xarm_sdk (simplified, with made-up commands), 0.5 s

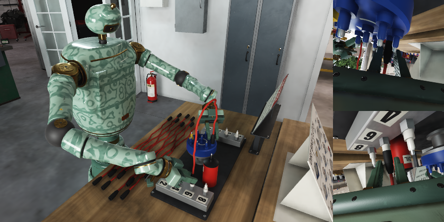R 643 -227 96, 54 62 -58, -76 66 0, 24. L 643 -10 150, 41 -72 -56, 87 49 0, 24. Base. Camera 897 -833 709, -45 77 -46, 87 50 -2
right.set_servo_cartesian([642.6, -226.8, 96.2, -179.9, 54.7, -130.9])
right.set_gripper_position(184)
left.set_servo_cartesian([643.1, -10.3, 149.8, -179.5, 56.1, 119.9])
left.set_gripper_position(184)
base.move(0.0, 0.0, 0.0)

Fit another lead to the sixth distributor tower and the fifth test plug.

right.set_servo_cartesian([622.7, -245.9, 108.4, -179.7, 54.1, -130.6])
left.set_servo_cartesian([628.9, 11.4, 162.7, -180.0, 55.7, 119.4])
base.move(-0.1, 0.2, 0.0)
